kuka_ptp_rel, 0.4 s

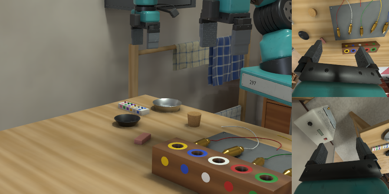R joints -7 28 119 -32 39 30, 546 -247 141, 1 1 -100, -4 100 1, 82. L joints -4 34 88 -23 61 16, 667 303 228, 0 0 -100, 0 100 0, 94. Camera 1302 1100 395, -47 -84 -27, -87 49 2

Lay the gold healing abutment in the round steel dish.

R: PTP_REL {A1 -2.38, A2 3.14, A3 -3.45, A4 4.01, A5 -2.33, A6 -15.73}
R: GRIP(69.6)
